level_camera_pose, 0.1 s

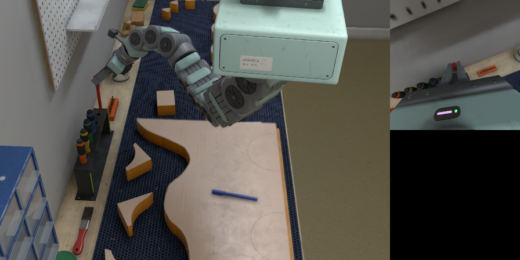R -329 1001 1461, -69 71 16, 23 0 97, 13. Base. Camera 1269, 0 64 77, 100 0 0
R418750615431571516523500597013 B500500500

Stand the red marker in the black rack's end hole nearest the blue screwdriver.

R416752615431571516523500597000
